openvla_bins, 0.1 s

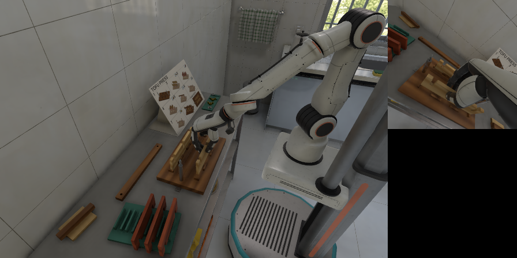R 46 85 976, 1 78 62, -93 -22 29, 6, tips 22 53 176, 34 79 178, 9 80 178, -15 60 80, -31 59 72. Base. Camera 799, 0 -78 -63

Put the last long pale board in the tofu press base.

128 128 129 128 128 128 0 128 128 128 128 128 128 128 128 128 128 128 128 128 128 128 128 128 128
